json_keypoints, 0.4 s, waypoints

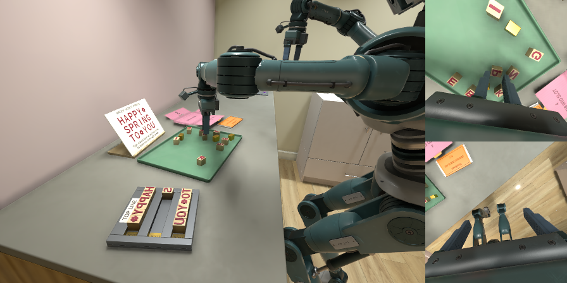R 394 -136 277, 0 0 -100, 0 -100 0, 110. L 532 249 48, 1 0 -100, 76 -65 1, 27. Base. Camera 60 784 338, 57 -70 -43, -77 -64 3
{"right": {"points": [393.6, -135.6, 396.8, 393.6, -70.6, 276.8, 393.6, -200.6, 276.8]}, "left": {"points": [530.7, 248.5, 167.8, 549.7, 233.5, 48.0, 514.0, 263.8, 47.7]}, "base": [0.0, 0.0, 0.000]}

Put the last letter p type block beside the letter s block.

{"left": {"points": [530.8, 248.3, 148.4, 549.7, 233.4, 28.5, 514.1, 263.7, 28.3]}, "base": [-0.2, -0.1, 0.000]}
